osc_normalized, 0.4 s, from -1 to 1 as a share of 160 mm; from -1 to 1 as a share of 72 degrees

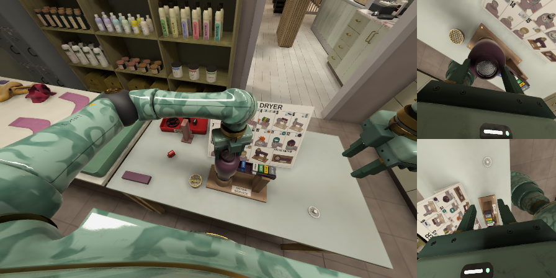R 357 -303 335, -1 1 -100, -100 2 1, 48. L 389 2 224, 0 -1 -100, 39 -92 1, 70. Base. Head 12 52. Camera 121 15 642, 60 13 -79, 21 -98 0

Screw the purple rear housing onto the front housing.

[0.000, 0.000, 0.000, 0.000, 0.000, 0.000, 0.12, -0.001, -0.002, -0.001, 0.001, 0.000, 0.007, 0.26, 0.000, 0.000, 0.000, 0.000, 0.000]
